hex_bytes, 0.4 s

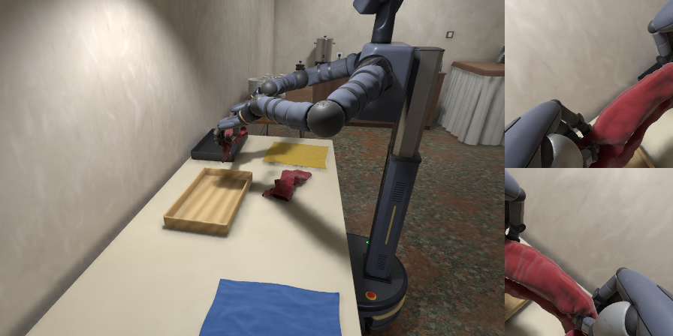R -76 419 1245, -22 97 -8, -97 -22 3, 0, tips 25 41 123, 19 55 127, 5 40 122, -13 47 121, -28 49 109. L -101 419 1082, -18 97 15, 93 22 -30, 0, tips 19 -47 120, 21 -65 127, 3 -49 126, -13 -67 121, -28 -69 109. Base. Camera 1409, 0 44 90, 100 1 0

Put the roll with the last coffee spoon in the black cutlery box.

7D778C9F1800800800FFF8008008008008008008008008008008008008008008007D58729F5800800800FFD800800800800800800800800800800800800800800800800800800
